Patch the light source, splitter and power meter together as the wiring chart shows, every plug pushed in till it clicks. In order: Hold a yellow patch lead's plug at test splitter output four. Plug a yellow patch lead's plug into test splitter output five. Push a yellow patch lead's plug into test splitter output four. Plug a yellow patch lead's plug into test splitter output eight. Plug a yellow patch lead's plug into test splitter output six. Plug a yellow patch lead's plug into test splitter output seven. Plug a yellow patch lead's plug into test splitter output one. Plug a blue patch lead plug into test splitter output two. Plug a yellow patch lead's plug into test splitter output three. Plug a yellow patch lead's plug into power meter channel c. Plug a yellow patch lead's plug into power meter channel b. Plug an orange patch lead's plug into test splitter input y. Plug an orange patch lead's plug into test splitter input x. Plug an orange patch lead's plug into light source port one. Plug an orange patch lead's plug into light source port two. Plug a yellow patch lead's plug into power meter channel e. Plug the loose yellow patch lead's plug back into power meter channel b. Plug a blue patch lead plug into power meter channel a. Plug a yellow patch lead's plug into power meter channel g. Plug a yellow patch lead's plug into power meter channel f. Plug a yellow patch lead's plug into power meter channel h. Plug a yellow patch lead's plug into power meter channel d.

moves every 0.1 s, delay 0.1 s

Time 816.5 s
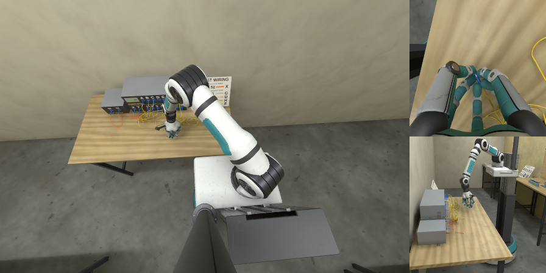C565 R438724360491597478538524589016t500478647i510497648m509510632r491510632l489497648e483579331

Ri495502497l508501497
Ri493502496l509502497
Ri491503494l510502496
Ri490503494m504505499r496505499l511503493
Ri487503492m504506500r496506500l512502493
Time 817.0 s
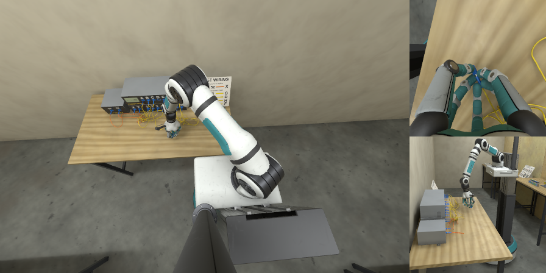C565 R438724360491597478538524589018t500475647i510498647m509510632r491510632l491497648e483579331

Ri487502493m506510507r494510507
Rm504507505r496507505l511500494
Rm502503504r498503504
Rm501502503r498502503
Rr499501503
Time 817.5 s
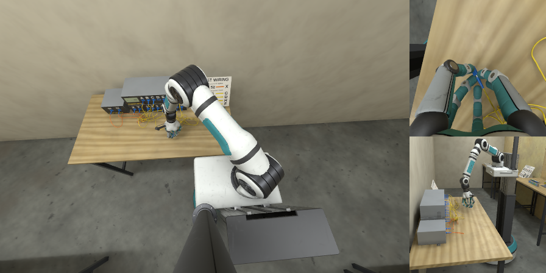C565 R438724360491597478538524589033t500475647i509499647m515520637r485520637l491499647e483579331

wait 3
Rt500508500m501501502r499501501
hold
hold
Rt500504500
Rt500506499
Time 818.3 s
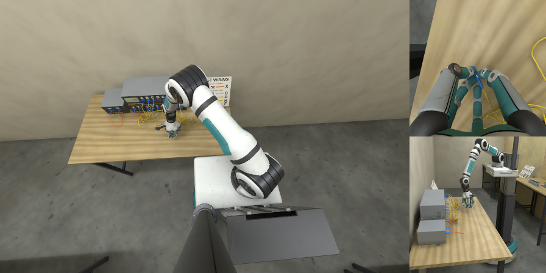C565 R438724360491597478538524589033t500482647i509499647m517522641r484521641l491499647e483579331

Rt500507499
hold
hold
hold
R499491502501505501500
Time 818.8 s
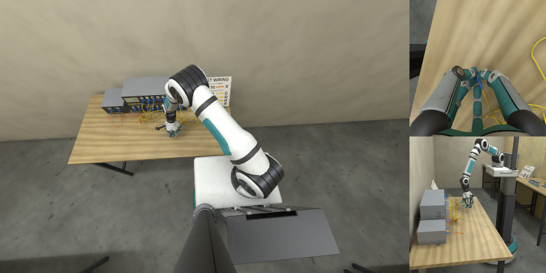C565 R438724360491597478538524589030t500485648i509501647m517522641r484522641l491500647e483579331

R496483505503510502500t500497498
R495479507504518503500t500494498
R496479507504525504500t500493498
R496479507504528504500t500496498
R495479506504528505500t500502500
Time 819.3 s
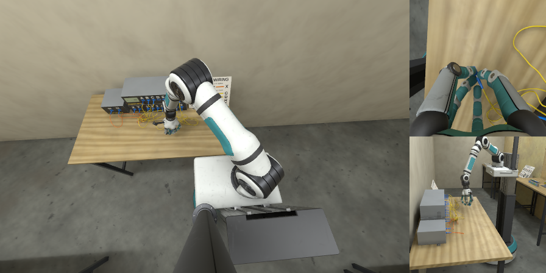C565 R436717363482598487559521578034t500480646i509500647m517522641r484522641l491499647e486571328

R495480506503528505500t500504501
R495480507503528505500
R494480508503528506500
R492481509504528507500
R491483511503527508500
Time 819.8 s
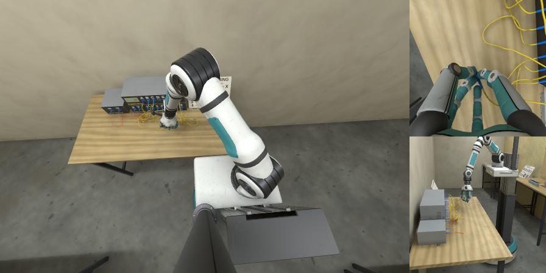C565 R432706368471596506589525539033t500482646i509499647m517522641r484522641l491499648e490562323

R491485512503527508500
R490487513503527508500
R488488513503527509500
R488490514503527510500
R489491515503527511500
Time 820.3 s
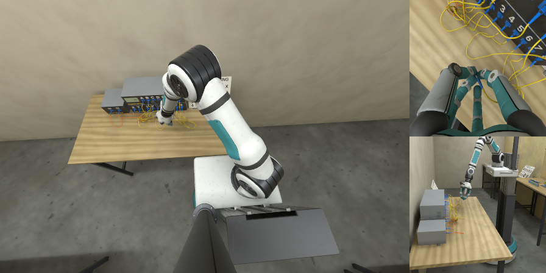C565 R425699376465590528592538492033t500482647i509499647m517522641r484522641l491499648e489558319

R488492515502526511500
R488492516502526512500
R489494517503526512500
R490496517503526512500
R490498518503526513500
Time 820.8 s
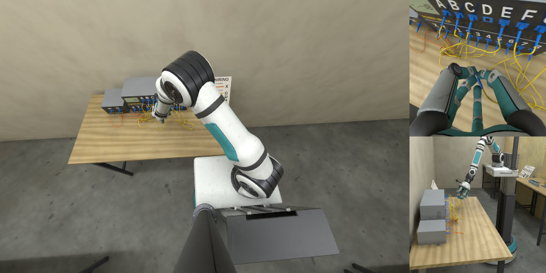C565 R419695386467581549567557452033t500482647i509499647m517522641r484522641l491499648e485561317

R492500518503525513500
R493502518503525514500
R495504519504525514500
R496506519504525514500
R496507519504523514500
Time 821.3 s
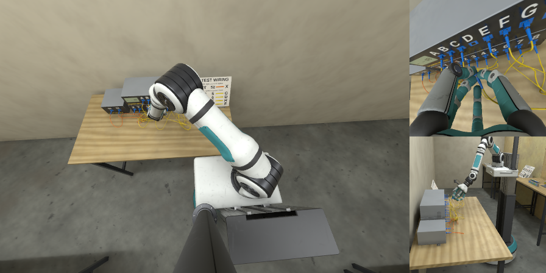C565 R414695397476570567522571433033t500482647i509499647m517522641r484522641l491499648e478569318

R496507519504517511500
R497506518503510507500
R499503511
R501500503
hold
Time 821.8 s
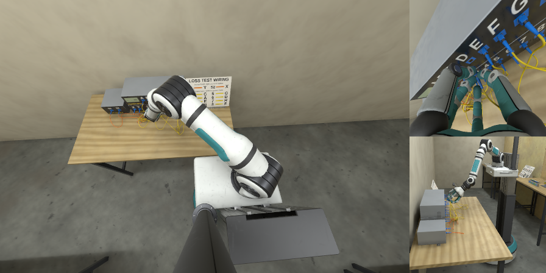C565 R413699407484563576492576435033t500482647i509499647m517522641r484522641l491499648e474580320

hold
hold
hold
hold
R502498505495500497500
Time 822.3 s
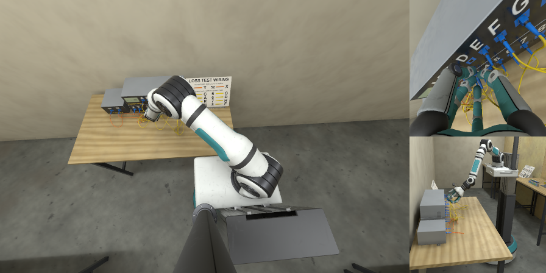C565 R412699407484563576492576435033t500482647i509499647m517522641r484522641l491499648e474580321

R502498510490500493500
R500498510491500494500
R500498506
R500498503
R501499502
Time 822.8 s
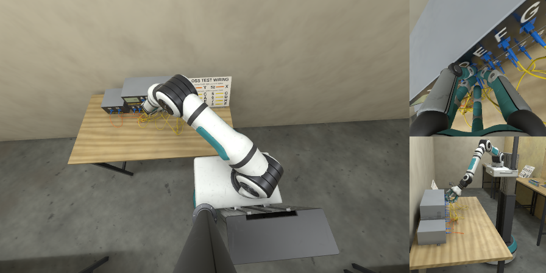C565 R412699411489572568497569427033t500482647i509499647m517522641r484522641l491499648e475581323

R502499502504500500500
R502499502511501500500
R501500501515502501500
R501500501516502502500
R501500501516501502500
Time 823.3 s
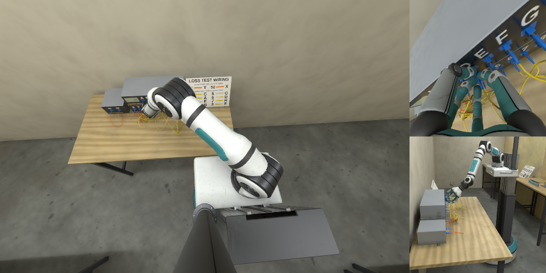C565 R412699413490563577497577437032t500483646i509501646m517522641r484522641l491501647e473584322

R501499502517501501500
R501499502517502501500
R500498502517502502500
R501498502513501502500
hold
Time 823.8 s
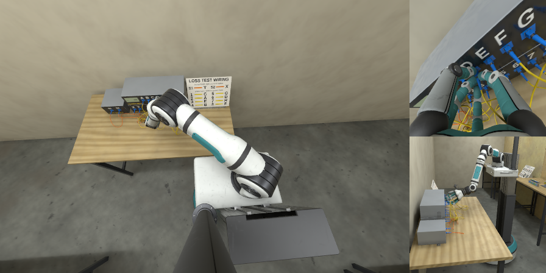C565 R412700413491538592494592462032t500483646i508502646m517522641r484522641l491502647e468594321

hold
hold
R501497502t500501500m498498500r502498501
Rt500509500m496495501r504495501
hold
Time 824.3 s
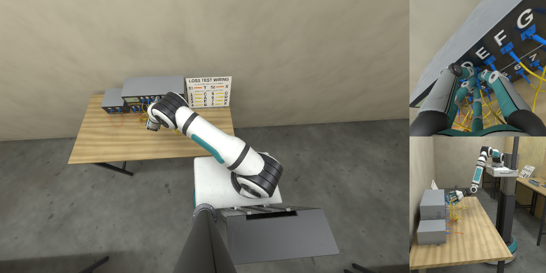C565 R412699413491533594493594466030t500483646i508503646m516521642r484521641l491502647e468596320

Rt500507500m496495501r504495501
Rt500504500m496495501r504495501
Rt500506498m496495500r504495500
Rt500508497m496495500r504495500
hold
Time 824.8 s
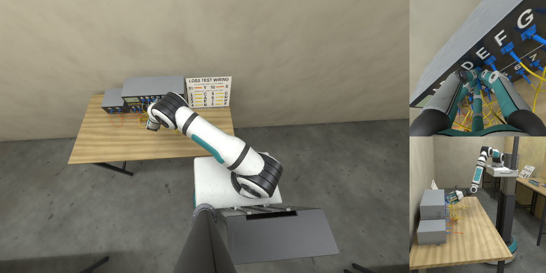C565 R412699413491533594493594466016t500490648i508503646m511516644r489515643l491502647e468596320

hold
Rt500502497m497494500r503494500
Rt500503496
Rt500504495m497494500r503494500
Rt500507494
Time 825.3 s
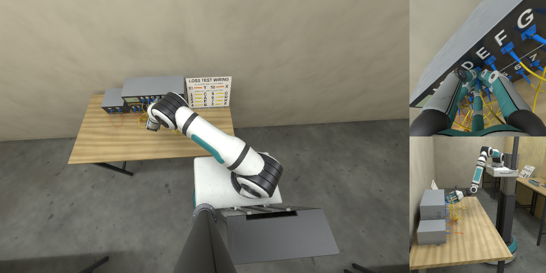C565 R412699413491533594493594466013t500489647i508502646m509514647r492513646l491501647e468596320

Rt500510494m497494499r503494499l512499494
R502497505t500512495m497494499r502494499
R502497507
R502497508t500501502m497493498r502493499
R502498510t500499503m497492498
Rl513497494
